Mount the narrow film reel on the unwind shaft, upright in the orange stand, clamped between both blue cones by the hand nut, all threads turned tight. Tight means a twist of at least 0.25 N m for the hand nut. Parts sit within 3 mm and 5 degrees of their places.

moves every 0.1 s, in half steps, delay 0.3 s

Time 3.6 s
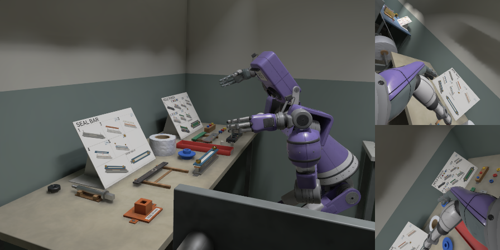C513 R556528681417525450459534585096t515488623i521606624m504606625r487607622e635539743 L551558533435523573574498567096t515512623i521394624m504394625r487393622e618621516

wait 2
Li501500500r500511501
Li502500500m501500500r500542494
Lm502500500r502564467
Li502500500r503552448
Lr503525455
Lr501503475
Lr500500492
Lr500500496
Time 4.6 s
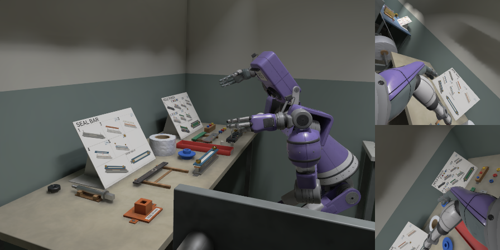C513 R556528681417525450459534585096t515488623i521606624m504606625r487607622e635539743 L551558533435523573574498567096t515512623i523395624m506394625r489456592e618621516

hold
Ri501500500r500489501
Ri502500500m501500500r500458494
Rm502500500r502436467
Rm502500500r503448447
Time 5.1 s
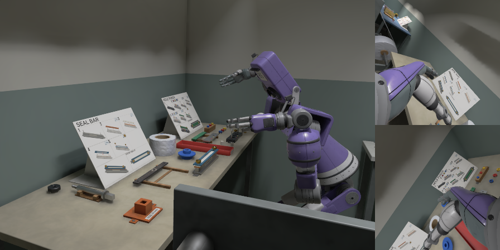C513 R556528681417525450459534585096t515488623i521606624m504606625r487606622e635539743 L551558533435523573574498567096t515512623i524395624m506394625r490460567e618621516

Ri501500500r502476456
Rr501496478
Rr500499493
Rr500500495
R500496500 L500496500
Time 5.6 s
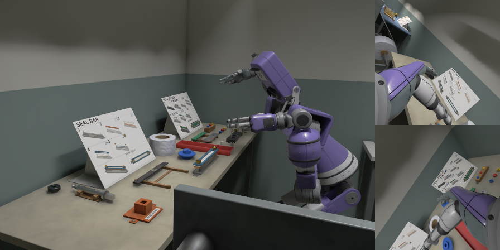C513 R556528681417525450459534585096t515488623i523605624m506606625r490540572e635539743 L551558533435523573574498567096t515512623i524395624m506394625r490460566e618621516

R502484501e516480496 L502484501e516482494
R504468499e526460495 L502468501e527464491
R504454499e527448493 L502456499e526452491
R502448501e526444491 L501448498e520444487
R500450500500500500500e523446492 L500450500e515446490
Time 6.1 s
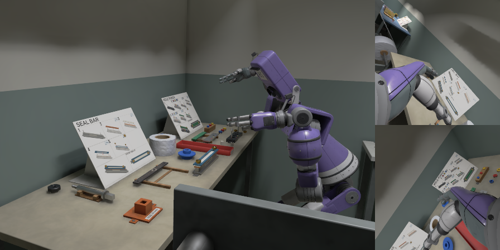C513 R556525681417525450459534585096t515488623i524605624m506606625r490540566e636537743 L551556533435523573575498567096t515512623i524395624m506394625r490460566e619619515

R500452500e519448493 L500452500499500502500e514450494
R500458500e516452494 L500456500e511456497
R500458500e516452494 L500458500e510454494
R500460500e514454494 L500460500e509458496
R500460500e514454494 L500462500e509458496
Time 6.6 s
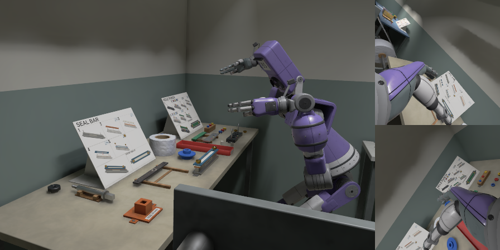C513 R556512681417525450459534585096t515488623i524605624m506606625r490540566e643522740 L552542533435522573575499567096t515512623i524395624m506394625r490460566e624605512

R499464502e514456496 L500464500e509460498
R498464501e514454494 L498464499e509458498
R498468499e514454494 L498468499e510462501
R498480499e514462496 L498482499501500498500e512474503
R498496499e509480498 Le510488503
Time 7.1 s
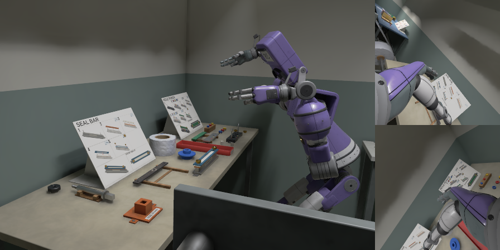C513 R556501681417525450459534585096t515488623i524605624m506606625r490540566e647510739 L552531533435522573575499567096t515512623i524395624m506394625r490460566e627593511

hold
hold
R500498500
hold
hold
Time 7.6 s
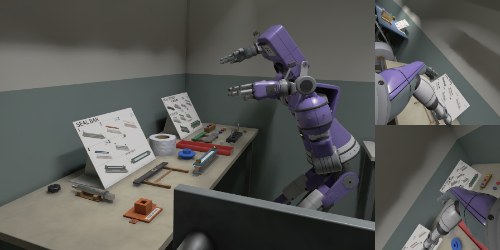C513 R556498681417525450459534585096t515488623i524605624m506606625r490540566e649502738 L551529533435523573575498567096t515512623i524395624m506394625r490460566e629588512

B501502499
B503506498
B506509497
B508512496
B509515495
B511519494
B513521494
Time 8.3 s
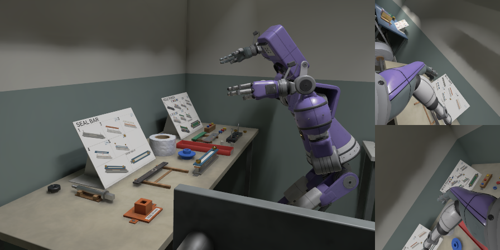C513 R555498679417525450460534585096t515488623i524605624m506606625r490540566e649502736 L550528532436523573575498566096t515512623i524395624m506394625r490460566e627588510

B515524493
B516526491
B517529490
B519531490
B520532490
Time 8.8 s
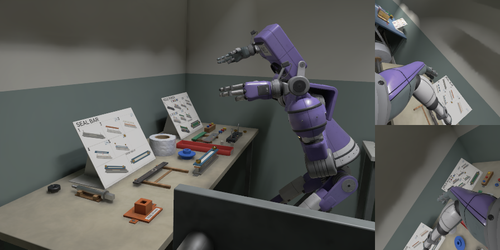C513 R549498671416525452462534586096t515488623i524605624m506606625r490540566e645502726 L541528524437523575576498565096t515512623i524395624m506394625r490460566e618588500

B521534489
B522536488
L500500500 B523538488
B523538488
B524539487
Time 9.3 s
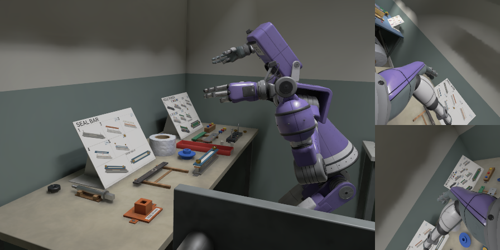C513 R541498659414525456465534587096t515488623i524605624m506606625r490540566e638502709 L527528512440523577579498562096t515512623i524395624m506394625r490460566e603588485

B524539487
B525540487
B524539488
B524539488
B524538487
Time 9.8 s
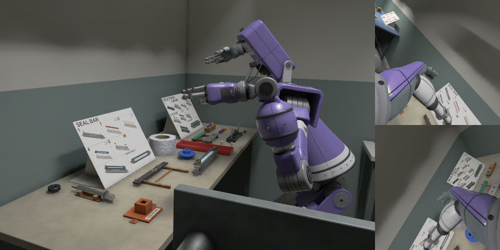C513 R529498644412525460469534589096t515488623i524605624m506606625r490540566e629502690 L508528498444523580582498558096t515512623i524395624m506394625r490460566e583588467

B523537488
B522536488
B521534489
B520532489
B519531490
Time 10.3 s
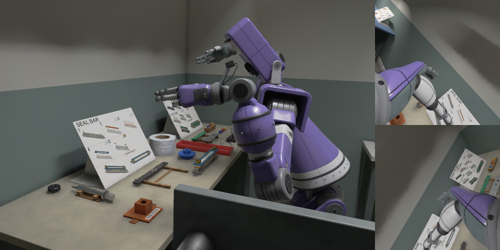C513 R517498629410525464473534590096t515488623i524605624m506606625r490540566e618502670 L489528484448523582584498554096t515512623i524395624m506394625r490460566e562588451

B517529491
B516526492
B514523492
B513521493
B511519494
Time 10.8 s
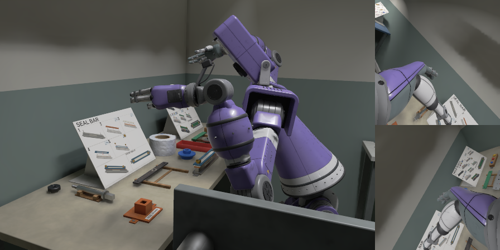C513 R506498618409525468477534591096t515488623i524605624m506606625r490540566e609502655 L472528474451523584586498550096t515512623i524395624m506394625r490460566e544588437

B509516495
B507512496
B506509497
B504506498
hold
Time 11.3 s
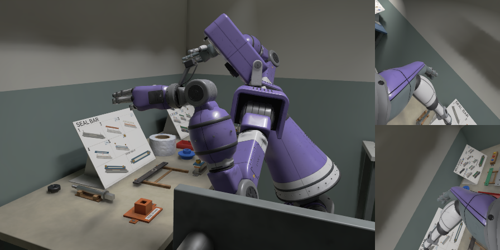C513 R499498610408525470479534592096t515488623i524605624m506606625r490540566e603502645 L462528467453523585588498548096t515512623i524395624m506394625r490460566e533588429

hold
hold
hold
hold
hold
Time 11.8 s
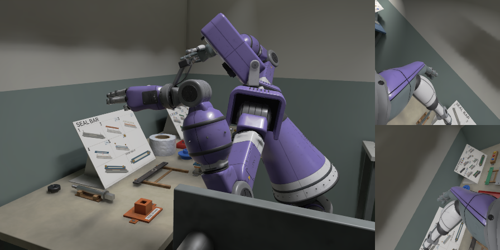C513 R497498609408525470480534592096t515488623i524605624m506606625r490540566e601502643 L459528466454523586588498548096t515512623i524395624m506394625r490460566e530588427

R500500500496500499500
R497504497487498501500
R492508492473494501500e500510508
R489510487458490501500e499516510
R488508482442488500500e498522516
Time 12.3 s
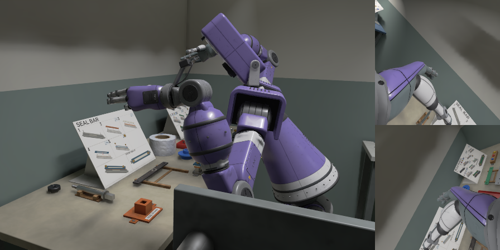C513 R497498609408525470480535591096t515488623i524605624m506606625r490540566e601502643 L459528466454523586588498548096t515512623i524395624m506394625r490460566e530588427

R485502479425488500500e495528519
R485494479411486500500e494534521
R484482483398486500500e495540524
R484464491380488499500e491546526
R481450507369490499500e486550527
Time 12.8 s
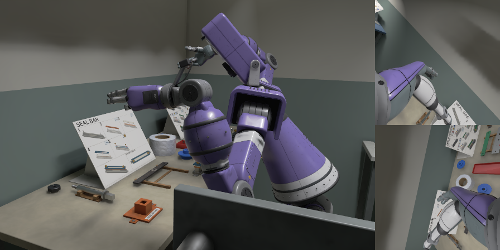C513 R494499604411506455473572564096t515488623i524605624m506606625r490540566e601507646 L459528466454523586588498548096t515512623i524395624m506394625r490460566e530588427

R478438533357492497500e486556527
R474434563348492495500e484560527
R471438598340494493500e480566526
R465456631337496490500e479564521
R457484660335498489500
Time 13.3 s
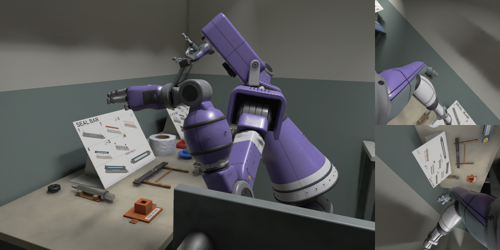C513 R489486606415457470470586459096t515488623i524605624m506606625r490540566e598519653 L459528466454523586588498548096t515512623i524395624m506394625r490460566e530588427

R451518683329502487500
R450562687333504487500
R450602677340506486500
R451638659348510486500e471562508
R455668637353512484500e470566504
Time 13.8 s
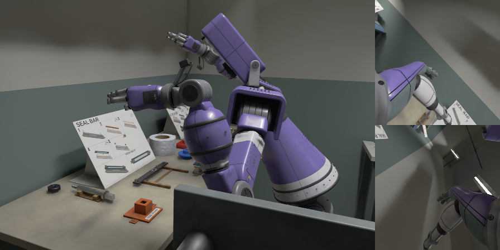C513 R481477640412465532475477406096t515488623i524605624m506606625r490540566e593535658 L459528466454523586588498548096t515512623i524395624m506394625r490460566e530588427

R463684604364514483500e475556501
R472686571377518480500e480550498
R481678545390518477500
R488658520408516478500
R493638502424516481500e485532496
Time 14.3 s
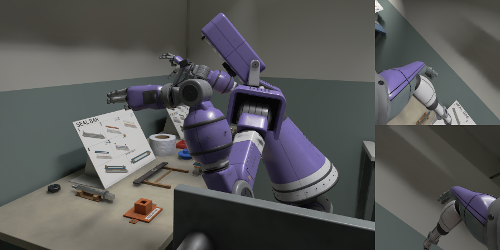C513 R468519685416543533462410520096t515488623i524605624m506606625r490540566e586551660 L459528466454523586588498548096t515512623i524395624m506394625r490460566e530588428

R498610493440514483500
R501580490456510486500
R503554490470506489500
R502526494
R501506498497500497500
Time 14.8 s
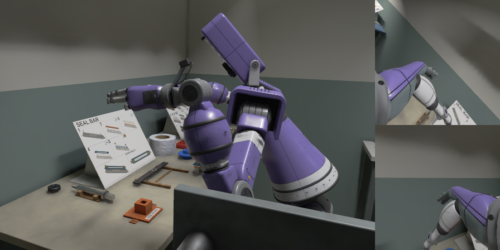C513 R465561688428569496459461583096t515488623i524605624m506606625r490540566e581561659 L459528466454523586588498548096t515512623i524395624m506394625r490460566e530588427

R500500500
R500500500500500500500
hold
L494506500499500498500t500495501i500508501m500505500
L481520503494498492500t500490501i500514501m500511500
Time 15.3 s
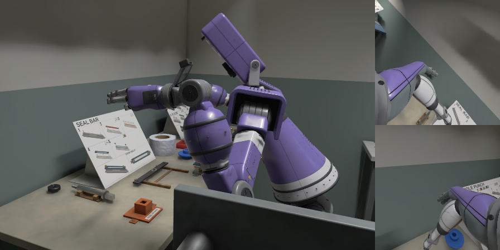C513 R466568687431572488460476588096t515488623i524605624m506606625r490540566e580563659 L459528466454523586588498548096t515512623i524395624m506394625r490460566e530588427

L459540505489494487500t500489501i500514501m500512500
L436564507483490479500t500487500i500511500m500512500
L421580509477490471500t500488500i500511500m500512500
L414586509476488468500t500487500i500511500m500512500
L418584510477488471500t500486500i500511500m500512500
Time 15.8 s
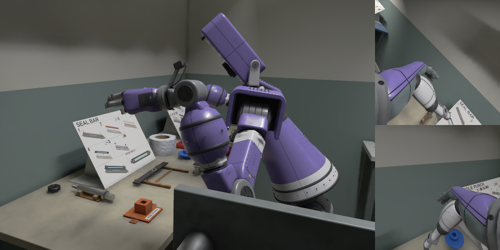C513 R466568687431571488460476588096t515488623i524605624m506606625r490540566e580563659 L455533467454529584587496549083t515503624i524408626m506403625r490460566e530586426

L430572512480490474500t500488500i500512500m500512500
L439564512482490476500t500490500i500505500m500512500e471426486
L444562513481490478500t500493500i500506500m500505500e456446502
L453556518483490479500t500498500m500504500e442484523
L456554523483490479500t500497500
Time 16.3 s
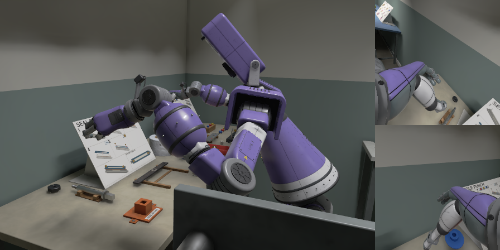C513 R465568687431571488460476588096t515488623i524605624m506606625r490540566e580563659 L434555469458556571579485559046t515484624i524424626m506421625r490460566e527570420

L455558535480490476500t500492499i499505499m500506499r500500499
L454570554477488471500t500499500i500501500m500501500
L455576571474486466500i500499500
L462578583470486465500
L470576593469486462500t500501500r500500501
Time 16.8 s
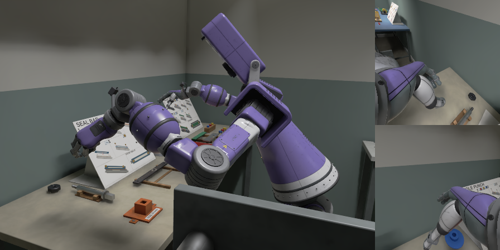C513 R466568687431571488460476588096t515488623i524605624m506606625r490540566e580563659 L421572475467576556570479568031t515476624i524431626m506430625r490460566e510567428

L476574599469486462500
L483574599472486465500
L488574588475488470500
L492576573479492478500
L496574551487494486500
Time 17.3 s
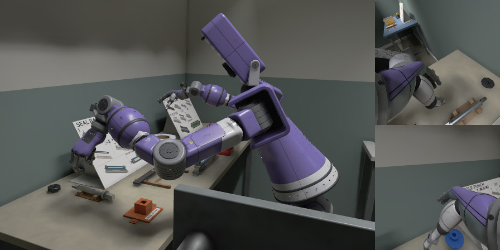C513 R466568687431572488460476588096t515488623i524605624m506606625r490540566e580563659 L413594496491595531553478582032t515477624i524430626m506430625r490460566e487571459

L500566531494496492500
L503548513
L503532505
L501514502
hold
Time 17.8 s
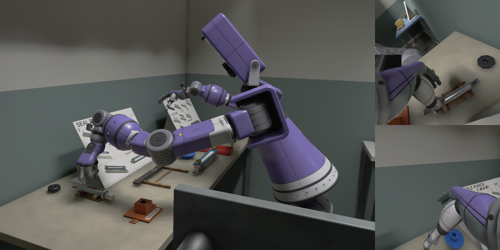C513 R466568687431571488460476588096t515488623i524605624m506606625r490540566e580563659 L412611512508598516543483588032t515476624i524430626m506430625r490460566e481571484

hold
hold
L502510501t500499500i500501500m500501500
L503522503t500493499i500504499m500503499r500500499e501504498
L503532505t500498500i500503500m500502500
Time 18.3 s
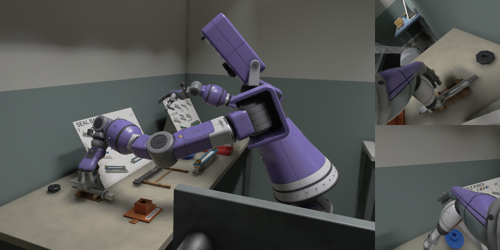C513 R466568687431571488460476588096t515488623i524605624m506606625r490540566e580563659 L412617513508598515543483589032t515476624i524430626m506430625r490460566e481573485

L503536505t500495499i500503499m500502499
L502530507t501489497i499506498m500506498r500500498
L501520504t500499500i500501500m500501500r500500501
L500510500t501494499i500503500m500503500r500500499
Lt500505502i501496502m501497502r500500501
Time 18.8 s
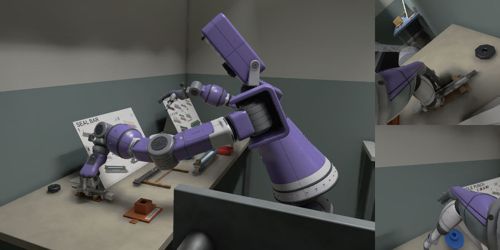C513 R466568687431571488460476588096t515488623i524605624m506606625r490540566e580563659 L413623514508598515543483589025t515473624i524433625m506432625r490460566e482575485

Lt500505502
Lt500504501i500501501m500501501
Lt500501500i500506500m500505500
Lm500506500
Li500507500m500506500
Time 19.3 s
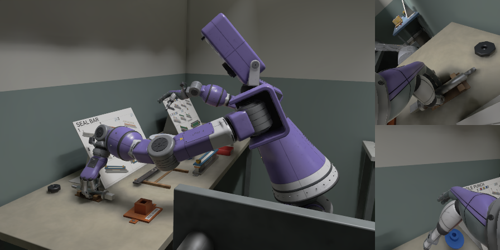C513 R466568687431571488460476588096t515488623i524605624m506606625r490540566e580563659 L413626514508598515543483589026t515474625i524433626m507433626r490460566e483576486

Li500506500m500506500
Li500506500m500506500
Lt500498500i500503499m500501499
Lt501489498i499506498m500504498r500500499
Lt502480495i498508497m499507496r500500497
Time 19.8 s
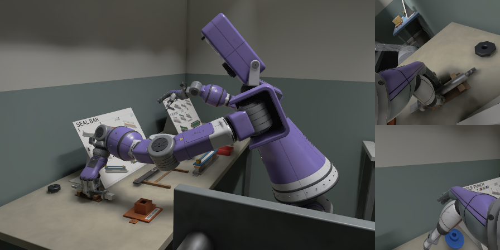C513 R466568687431571488460476588096t515488623i524605624m506606625r490540566e580563659 L413626514508599515543483589018t515474625i524442626m506441626r490460566e483576486

Lt502475492i497512495m499511495
Lt502477492r500500497
Lt502476492i497514494m499512494r500500497
Lt502477492i497514495
Lr500500497
